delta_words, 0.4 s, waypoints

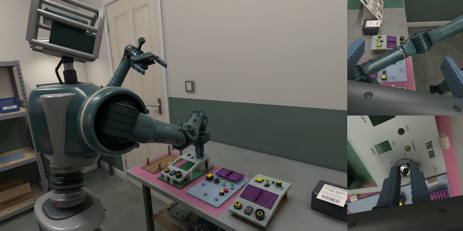R 105 468 1057, 0 100 -1, 80 1 60, 15. L -90 6 1016, 58 43 -70, -81 19 -55, 110. Base. Camera 547, -2 22 97, 100 7 0

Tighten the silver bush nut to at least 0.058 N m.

R right 0 cw 9 open 15 L down 1 B500500500
